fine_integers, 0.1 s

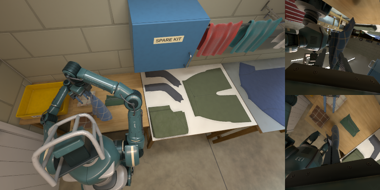R 350 17 430, 0 0 -100, 86 -51 0, 2. L 437 138 199, -74 -67 -4, 67 -74 0, 40. Base. Camera -44 -245 1080, 48 -6 -87, -9 -100 2
34954,1712,42991,-27273,-15566,-31,187,43713,13798,19911,18343,7042,-17599,4034,0,0,0

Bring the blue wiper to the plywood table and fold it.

34878,1697,42969,-27273,-15567,-32,151,43713,13774,19922,18342,7044,-17598,4034,-14,-9,0
